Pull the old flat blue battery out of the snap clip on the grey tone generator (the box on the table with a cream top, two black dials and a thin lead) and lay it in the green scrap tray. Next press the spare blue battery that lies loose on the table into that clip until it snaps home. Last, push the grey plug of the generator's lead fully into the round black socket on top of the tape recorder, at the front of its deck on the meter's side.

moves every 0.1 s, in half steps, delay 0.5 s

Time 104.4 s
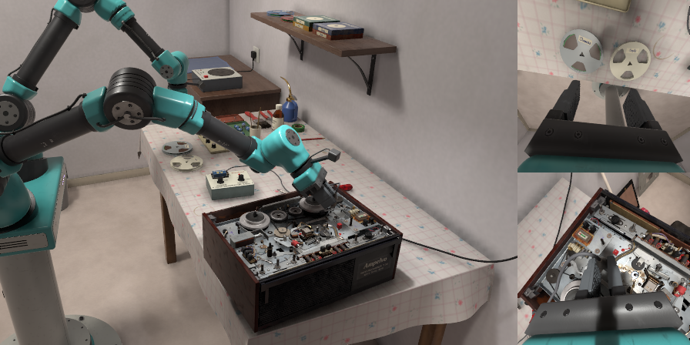C527 R551656509568570477470498405014 L426660678500600500539500408070

hold
hold
hold
R516508496500502500500
R532516493502506502500
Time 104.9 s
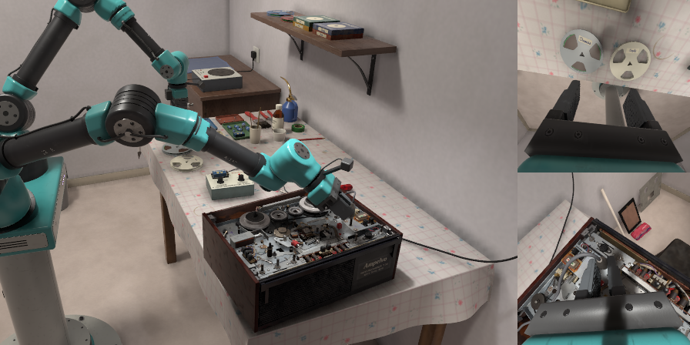C527 R559655498575563479473500404014 L426660679500600500539500408070

R540520491502506502500
R542518491500506500500
R538524491500506500500
R530526495500506500500
R516524496
R504522500
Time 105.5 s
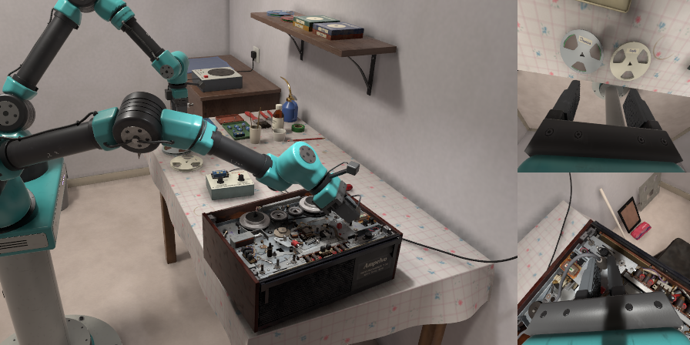C527 R563657497573564478471500404014 L426660679500600500539500408070

R500520498
R500522500
R498520500
R496520504
R494526504
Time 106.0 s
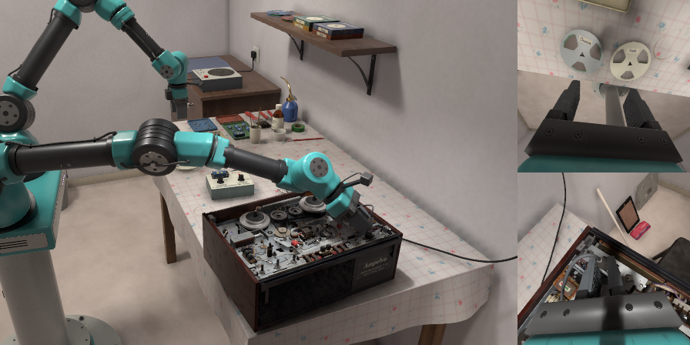C527 R570664495572564475467500406014 L426660679500600500539500408070

R494532504
R492532504
hold
hold
R496516502502500502500
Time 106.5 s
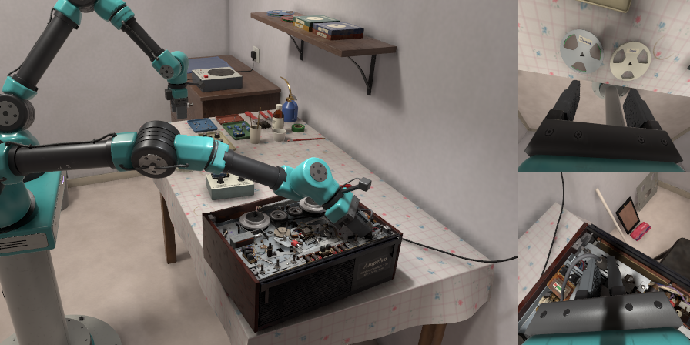C527 R570667495574563474467501406014 L425660679500600500539500408070

R500504500500500500513
R500502500
hold
hold
R496498494
R488486498 L500500500
